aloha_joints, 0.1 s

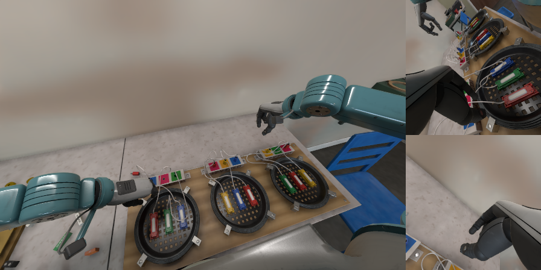R joints 58 81 -47 135 56 -74 59, 444 -330 168, 0 1 -100, 100 -8 0, 13, tips 15 27 125, 15 66 125, 6 43 74. L joints 87 58 -101 140 55 -47 14, 340 110 78, 10 3 -99, -25 97 0, 12, tips 15 -28 125, 15 -65 125, 6 -43 73. Torso joints 263. Base. Head -16 48. Camera 162 -21 524, 64 -18 -74, -27 -96 0
[1.516, 1.006, -1.760, 2.450, 0.961, -0.816, 0.238, 0.12, 0.015, -0.028, 0.125, 0.015, -0.065, 0.125, 0.006, -0.043, 0.073, 1.012, 1.419, -0.828, 2.351, 0.979, -1.293, 1.022, 0.13, 0.015, 0.027, 0.125, 0.015, 0.066, 0.125, 0.006, 0.043, 0.074, 0.263, 0.000, 0.000, 0.000, -0.277, 0.836]

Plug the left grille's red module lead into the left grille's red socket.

[1.535, 0.984, -1.689, 2.452, 0.866, -0.928, 0.401, 0.12, 0.015, -0.028, 0.125, 0.015, -0.066, 0.125, 0.006, -0.044, 0.073, 1.012, 1.419, -0.828, 2.351, 0.979, -1.293, 1.022, 0.14, 0.015, 0.027, 0.125, 0.015, 0.066, 0.125, 0.006, 0.043, 0.074, 0.263, 0.000, 0.000, 0.000, -0.274, 0.836]
